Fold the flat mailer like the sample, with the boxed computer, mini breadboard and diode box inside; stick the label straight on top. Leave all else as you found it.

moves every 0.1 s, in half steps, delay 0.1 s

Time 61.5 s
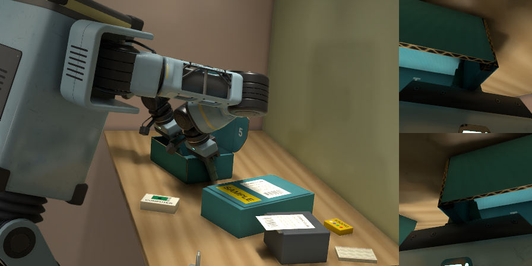C516 R518659696536592518451502587021e532580624 L490659749534591523451497587018e409576766

R504530505491500488500 L500528504516500505500
R504530505493502489500
R502530504e487508522 L501528503
R501518505501504494500 L500516500502498497500
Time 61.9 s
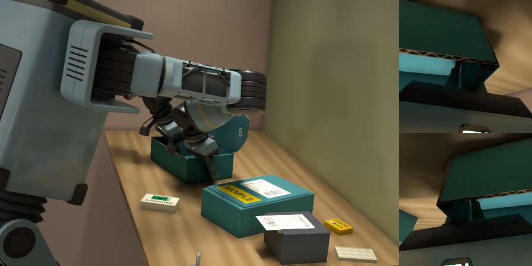C516 R518659696538591514450508586024e531579627 L490659749532591527452491587024e411575765

R500500507505504499500 L501498498496498495500
R495464504505504508500 L494462494489498503500
R489426498501504514500 L491424492486498508500e487450511
R487402494497502517500 L490402489487498511500e488438509
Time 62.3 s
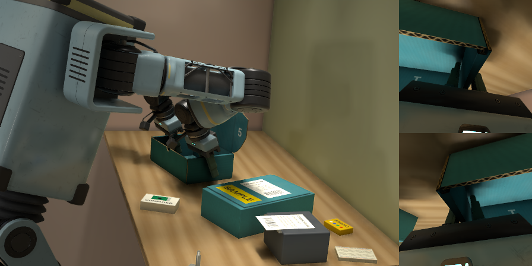C516 R517654697533593516451503587024e533577625 L489653749530593521451496587024e409574766

R491408492498500515500 L491408492489500510500e489446507
R498426496 L495428497494500506500e491460504
R499450497 L497450501e495474501
R500472500 L499474502
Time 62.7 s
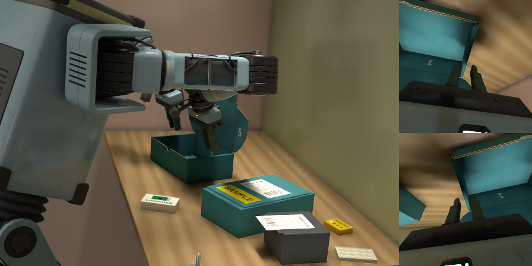C516 R516634696526596515451500587024e536565620 L488634747525595516451499587024e406560768

hold
hold
hold
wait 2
R498506499 L499508502
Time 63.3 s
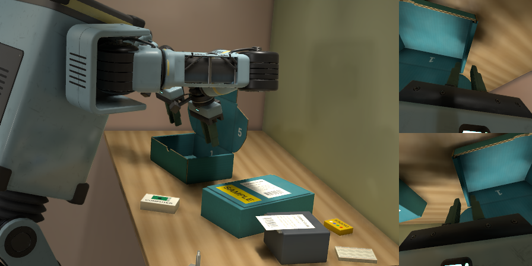C516 R516633696526596515451500587024e536564620 L488633747525595516451499587024e406560768

hold
R498504499
hold
hold
R512504484499502502540
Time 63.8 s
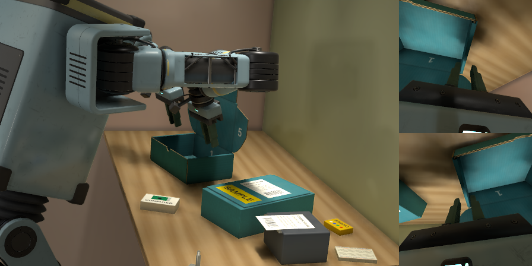C516 R515633695526596515451500587024e536565620 L488633748525595516451499587024e406560768

R526504464498506503540
R544504440500508504540e519494434
R558504420500510504528e521492412
R565504408498510503500e518494401
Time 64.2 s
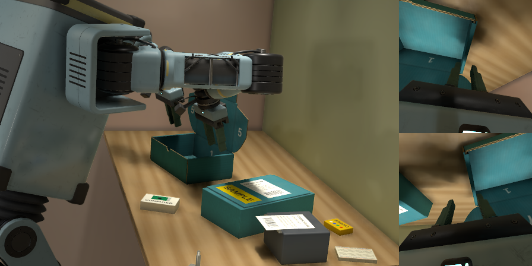C516 R522633686524596513455499589067e539564607 L488633748525595516451499587024e406560768

R566506407497512505500e511498397 L500502496500500500540
R567504409499512506500e504498397 L499504483499502502540
R567502409499512506500e497498400 L498504464499506502538
R568506408497512505500e492500402 L496510434500512504500
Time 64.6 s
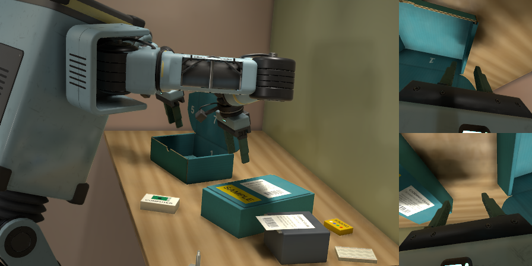C516 R535634669522597511462499592073e541563590 L488633746525596515451499587048e406560768

R568504408498510503500e485498409 L497510409500516507500
R568504408498510503500 L497512397499518509500
R566504407499512506500 L496514395498518508500
R567504409499512506500 L496512395499518506500e556506469
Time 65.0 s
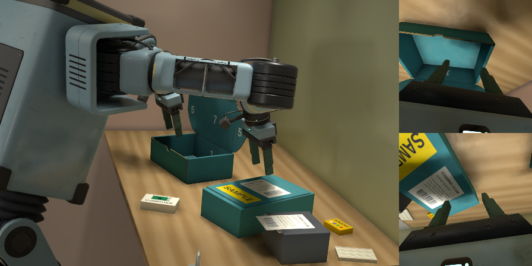C516 R551635646519598508470498596073e536563565 L487636726522597512463497593072e417562763

R567504409497512505500 L494510394499520506500e560504464
R567504409498512503500 L493512395498520508500e560506459
R566504407498512503500 L494512394498518508500
R565502408497512505500 L496512395499518506500
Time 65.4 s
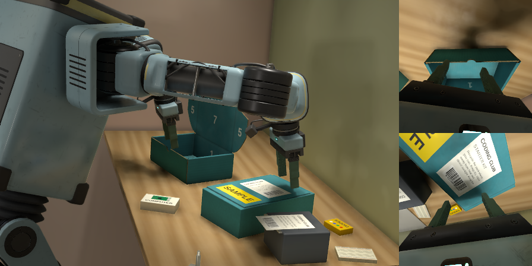C516 R564635629516599505478498598073e532563555 L486638706519598508475497597072e427562757

R566504407497512505500 L496512395499520506500
R567502409500512504500 L497512397499518506500
R567502409500512504500 L496510395498518508500e558512432
R567502409498510503500 L496510395498518508500e555510428
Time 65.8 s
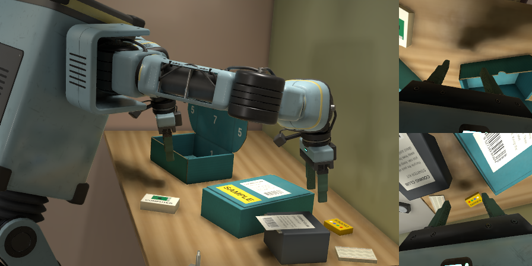C516 R578636610512599503487498599073e528564547 L485640683515599505489496599072e440566744

R566504411497510505500 L495510396499520506500e550514425
R560512417497512505500 L495512396499520506500e545518422
R550526430498512503500 L495510396499518506500e541518417
R534556453498512503500e513508522 L494514398499518506500e535520416
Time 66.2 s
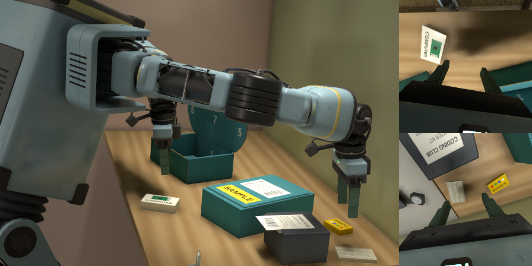C516 R593638589508600501496499600073e527565546 L484643657510599502505497600072e453570723

R517578475498510503500 L496518406499518506500e523536423
R505572491498508503500 L497534440497516505500e508556449
R498554499499506502500 L498548473497512505500e495562478
R498526503 L499536495499508502500e494542494
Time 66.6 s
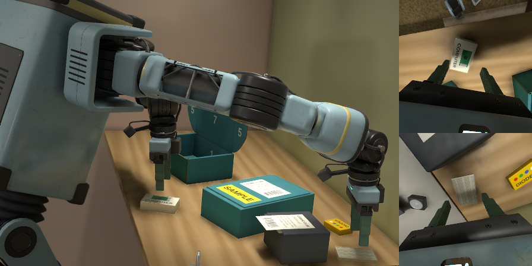C516 R597651583505600500503500600073e530568551 L484647641506600501516498599072e456577712

hold
R500500500 L500502500
hold
hold
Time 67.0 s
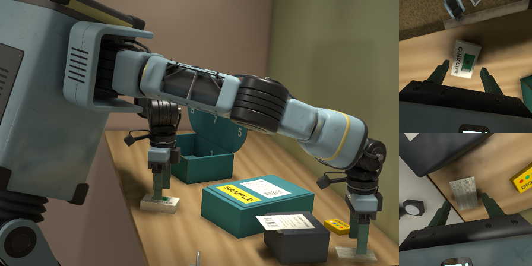C516 R596654584505600500504500600073e530569552 L484652641505600500520499598072e456582712

hold
R500498500 L500498500
L502496501
R502498501
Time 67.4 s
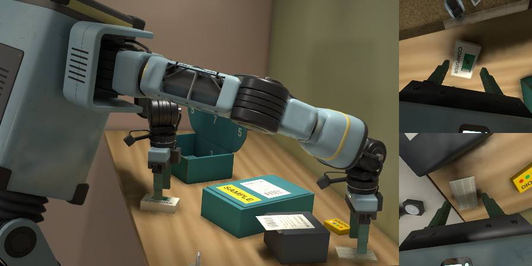C516 R597654584505600500504500600073e530569552 L484651641505600500520499598072e456582712

hold
hold
hold
R499518502500502500497 L498520496499498502497
R498534503 L497540493497498501500
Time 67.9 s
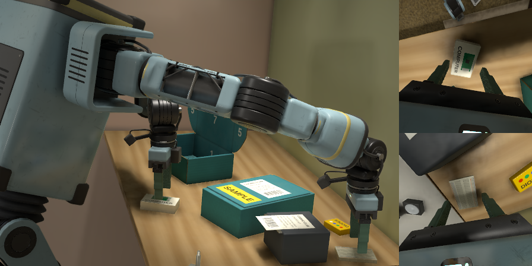C516 R597654584505600499504500600073e530569552 L484651641505600500520499598072e456582712

R498536503499500502497 L499546495498498499497
R499526502500500500500 L501536498
R500514500500500500497 L500520500500500500497
hold
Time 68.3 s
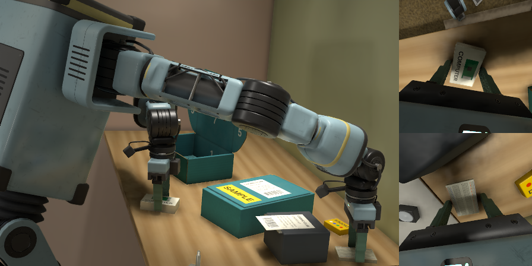C516 R596660584505600499505501600068e531571555 L484660640505600499518500598066e455587710

R500500500500500500497 L500500500500500500497
R500500500 L500500500
R500500500500500500497 L500500500500500500497
hold
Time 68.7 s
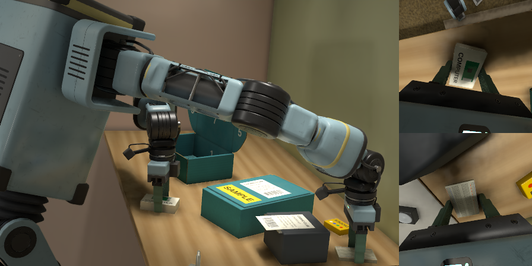C516 R596661584505600499505501600059e532572555 L483661640505600499518500598057e454587710

R500500500500500500497 L500500500500500500497
hold
R500500500500500500497
hold
L500500500500500500497
R500494500 L500494500
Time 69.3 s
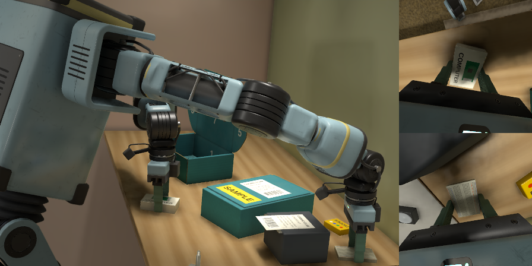C516 R596661584505600499505500600056e532572555 L483661640505600499518500598055e454587710

R500462500500498500500 L500460500500494500500
R500424500500494500500 L501426505500490500500
R499402502500490500500 L505420526500486500500e502454532
R494402506500486500500 L510434553500482500500e494458548
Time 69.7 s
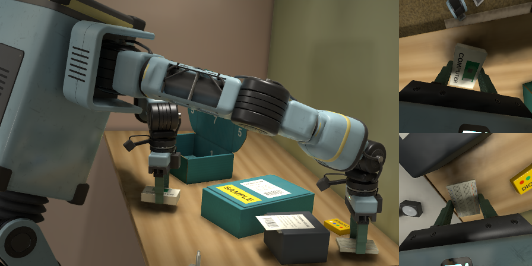C516 R597653585505600499503500600056e530569552 L484652640505600499515500599055e455584712

R483420525500486500500 L519450580500478500500e482468564
R466448545500486500500 L524464596500478500500e474476573
R451472566500486500500 L524470603500478500500e469478575
R437492576499486502500 L522472602499480502500e465480570
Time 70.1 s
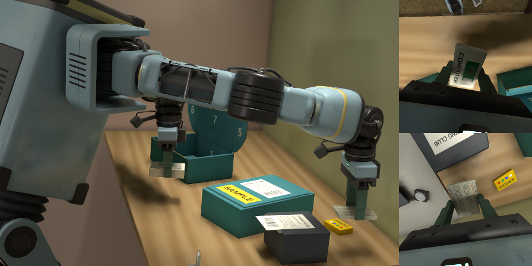C516 R593636590506600500493500600056e528564547 L487641656505600500500500600055e452576725

R432498585502486501500 L521476604500480500500
R431502587502486501500 L517486606500478500500
R431502587500486500500e514494523 L515496607502478501500
R432498585500486500500 L512500608502480501500
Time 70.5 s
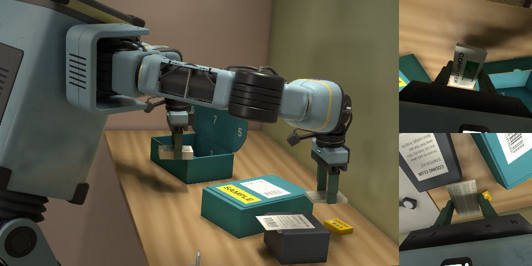C516 R577635609505600501481500598056e529563549 L492636681505600500482500598055e441572743

R432498585502486501500 L511502609500480500500
R432500585501486503500 L511502609500478500500e453492546
R432500585499486502500 L509502608500478500500e457490540
R432500585500486500500 L511502609501478498500
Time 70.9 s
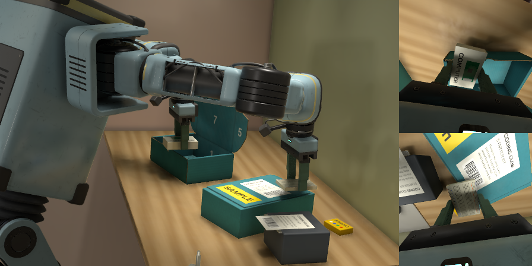C516 R562634628505600501471500596056e534563558 L494636705504600501467500594055e431571753

R432500585502486501500 L510504607503480499500
R432498585502486501500e522496567 L509502601502480501500
R432500585500486500500e522494576 L506500579500484500500
R432500585500486500500e519496577 L505500554500490500500
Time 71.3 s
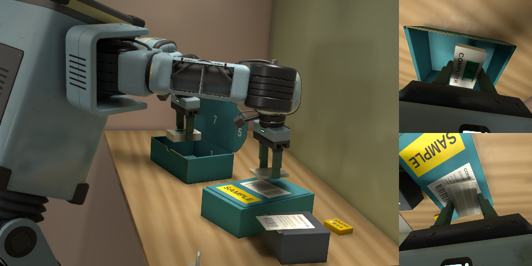C516 R547634646505600502461500592056e539562572 L496637727504600503453500588055e424571758

R431500582502486501500e514500581 L503502525
R436498578502488501500
R451498561500490500500
R466500540500494500500
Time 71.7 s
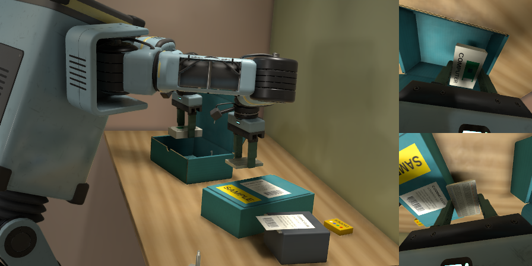C516 R533634663504600502452500588056e541562589 L496637732504600503450500587055e423571759

R483500520 L500500500
R494500506502498501500
hold
R501500498
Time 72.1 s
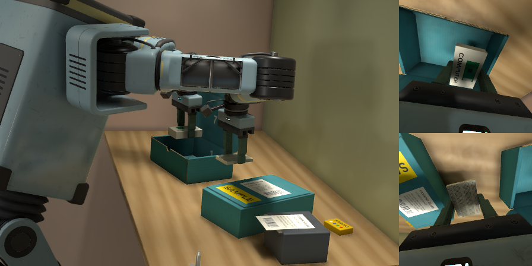C516 R530634667504600502450500587056e541563592 L496637732504600503450500587055e423571759

hold
hold
L500512500
L500528500
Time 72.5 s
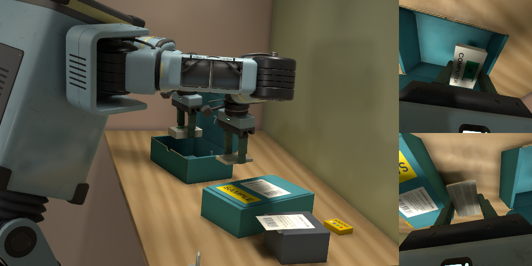C516 R530634667504600503450500587056e541563591 L496638732504600503450500587055e423572758

L498554499
L498572499
L498580499e503538490
L500572500e505532489
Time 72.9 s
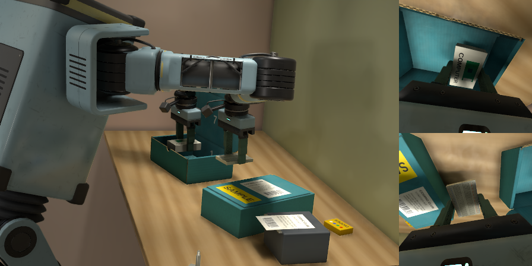C516 R530634667504600503450500587056e541563591 L496650732504600503450499587055e424577757

L500554500e502526492
L500532500500498500517e501516494
R500500500 L500516500
L500504500501500498500
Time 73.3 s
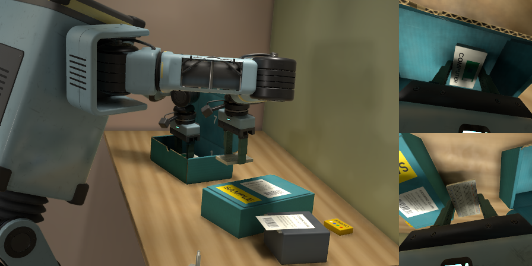C516 R530634667504600503450500587056e541563591 L496660732504600503449499586072e425583755

hold
L500496500
L502480501
L502462501
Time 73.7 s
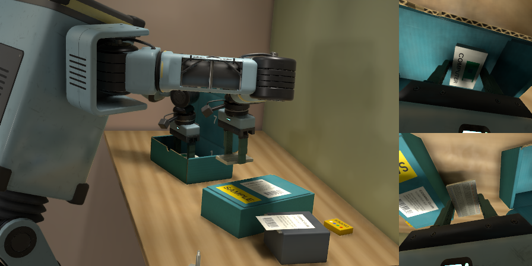C516 R530634667504600503450500587056e541563591 L496660732504600503450499586072e424583755

L500436500498504499500
R499500502 L498416499498508499500
R491500515 L502412501499518497500e490450517
R482500534 L501424503500528496497e488454516
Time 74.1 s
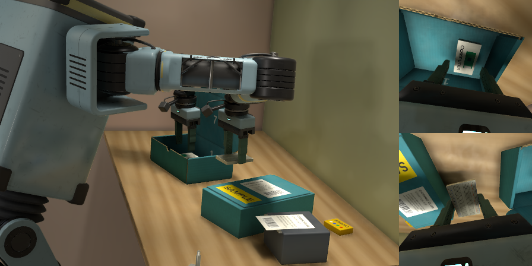C516 R530634667504600503450500587056e541563591 L496645732505600502454500589072e423577758

R469502558 L494440513500534493500e477466519
R458502580 L489452526500536493497
R451502592e484500600 L481470542500536493500
R450502594e476500600 L475484553500536493497
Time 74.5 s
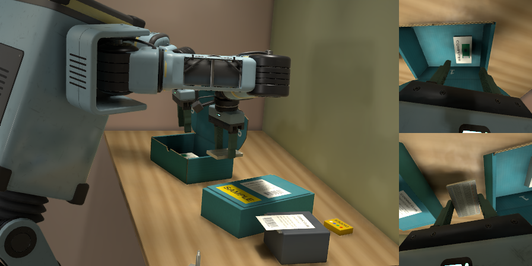C516 R521635683504600502450500587056e539564610 L494632737511599500481502598067e416568763

R450500594e470504599 L471490560500536493500
R451502592e464508598 L470492561501536491497
R453508589 L469494563500536493500
R457514582 L469492563500536493497
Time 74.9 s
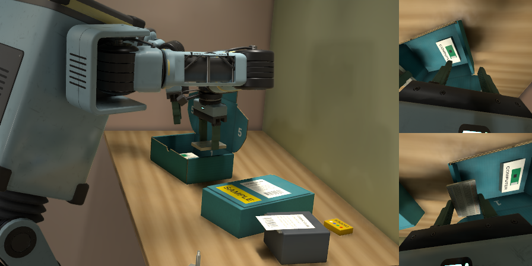C516 R511636704504600502450500587056e531565631 L488630750517599496508503600061e404568769

R472546553 L469494563500536493500
R487576525 L470494561500536493497
R497594505e484548514 L472492562501536491500
R500592500e485544510 L471492560501534491497
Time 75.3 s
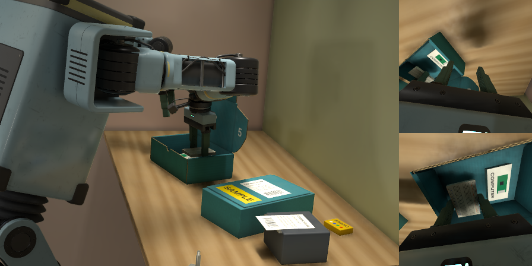C516 R507647711504600502450500587056e526572638 L482629762520598491531502595055e395569771

R501568498 L474494550500528493500
R500542500500500500516 L480496537500522496497
R500518500 L490498520501514498500
L496500507500504500497
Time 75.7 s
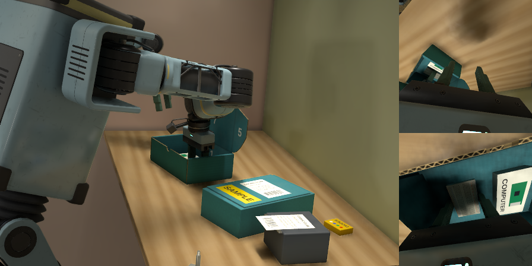C516 R507660711504600502450500587072e524579640 L476627772522597487550500587049e388569772

L500500500
L500500500500500500497
hold
L500500500500500500497
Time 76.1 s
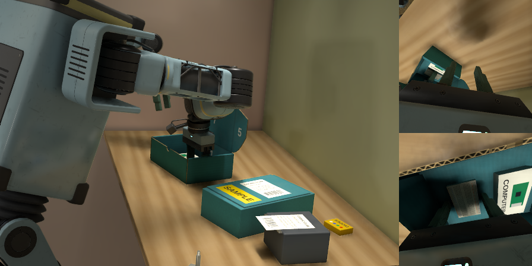C516 R507660711504600502450500587072e524580640 L476628772522597487550500587043e388569772

hold
L502500501500500500497
hold
R500498500
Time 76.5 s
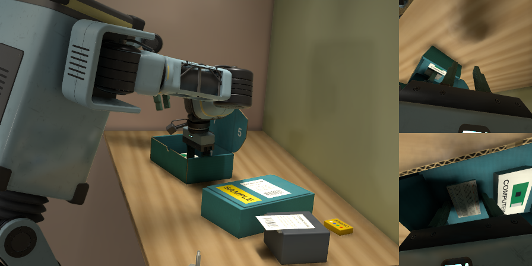C516 R507660711504600502450500587072e524579640 L476628772522597487550500587037e388569772

R500484500
R502462501
R502430501
R501408498
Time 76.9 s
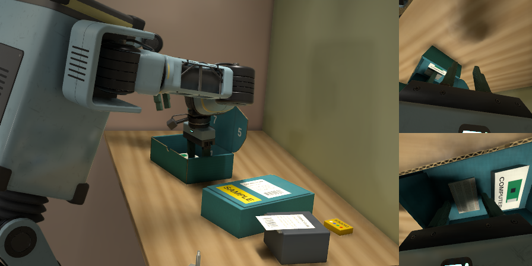C516 R507652711504600502450500587072e525575639 L477628772522597487550500587037e388569772

R503398495e516440489
R508410486500500500500e518442483
R522442460
R539474432
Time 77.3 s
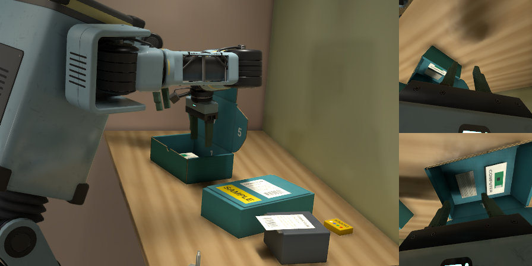C516 R508635709505600503450500587072e528566636 L476628772522597487550500587037e388569772

R549496415500502500500
R553502408501502498500e537492408
R556506408e532492405
R557506410498500499503e525494405 Le500492500
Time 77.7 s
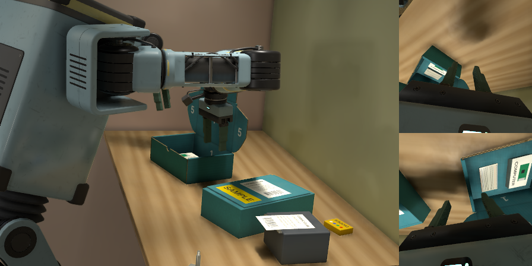C516 R519633690505600504451500587072e536563619 L477628772522597487550500587037e388569772

R562506414498500499500e518498405
R570504419e511498408 L500498500
R577506423e507500415
R581504428e502500419
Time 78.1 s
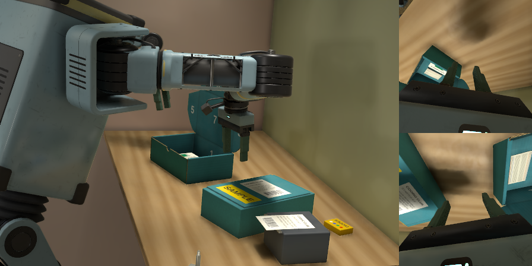C516 R533634672506600503451500587075e540563599 L477627772522597487550500587037e388568772

R584502432501500498500e498500426
R585500433e494498433
R584502432e492500439
R584500432499502497500e491500445
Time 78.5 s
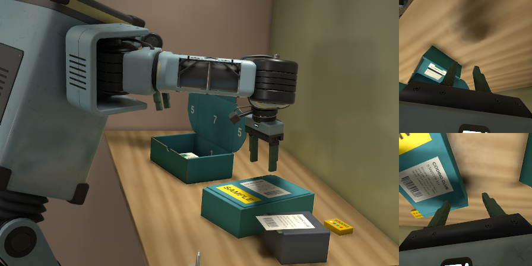C516 R553635656506600504451499587075e540562579 L476627772522597487550500587037e388568772

R582504430e491502450
R584502432e491502457
R585502430e491502464
R584500432e491502469
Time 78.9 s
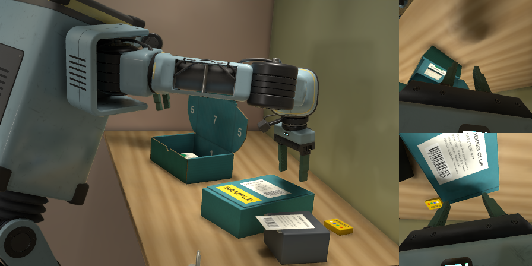C516 R571635640507600504451500587075e538563569 L476628772522597487550500587037e388568772

R583500433501502498500e493502477
R583504433e495504485
R578510437
R566524444
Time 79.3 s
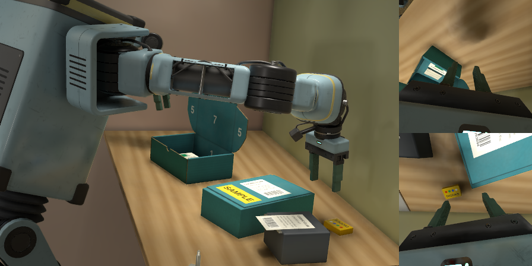C516 R587636628508600505452499588075e537563566 L476627772522597487550500587037e388568772

R543550463
R523572481499500497500
R509568494
R501548498
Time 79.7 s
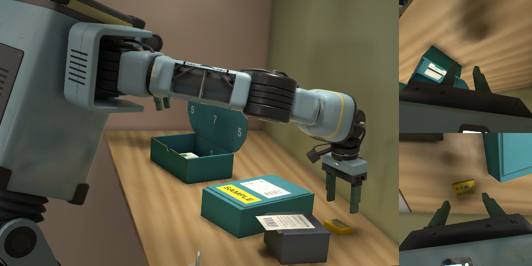C516 R595649621508600505452500588075e537570569 L476628772522597487550500587037e388568772

R500524500
R500508500
hold
hold
hold
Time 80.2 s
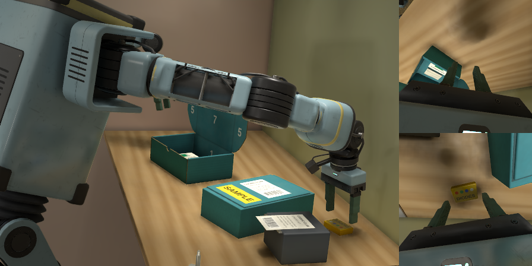C516 R595652621509600505452500588075e537571569 L476627772522597487550500587037e388568772

R493520503500500500497
R487540506e500508507
R488544504
R496530502500500500497
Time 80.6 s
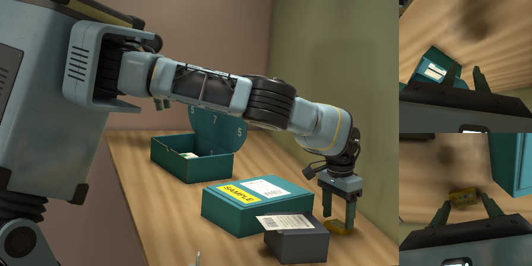C516 R593657622509600504452500588072e537572570 L476628772522597487550500587037e388568772

R500518500
R500504500501500498497
R500500500
R501500498500500500497
